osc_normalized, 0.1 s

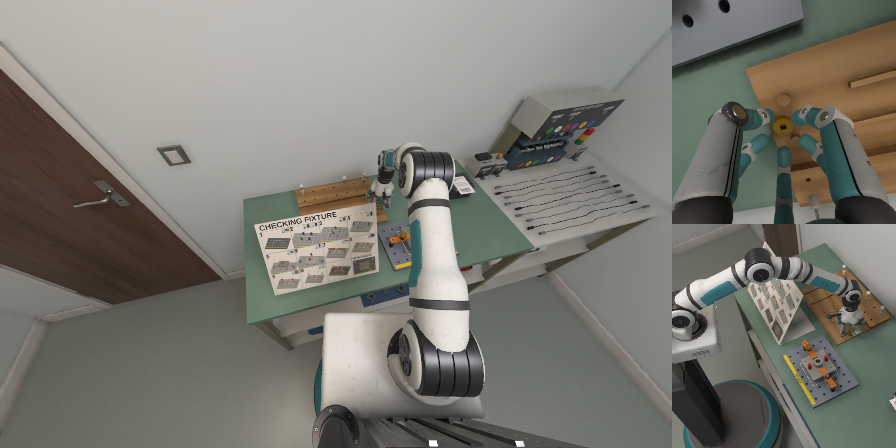R 730 -16 49, 0 0 -100, 82 57 0, 42, tips 0 -31 147, 27 -9 147, 16 22 147, -16 23 147, -26 -9 147. Base. Camera 17 187 861, 59 0 -81, 0 -100 0

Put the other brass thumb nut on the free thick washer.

[-0.001, 0.002, 0.000, 0.000, 0.000, 0.000, 0.84, 0.000, 0.014, 0.003, 0.010, -0.003, 0.002, 0.011, 0.010, 0.005, -0.008, 0.010, 0.002, -0.014, -0.005, 0.005, 0.000, 0.000, 0.000]
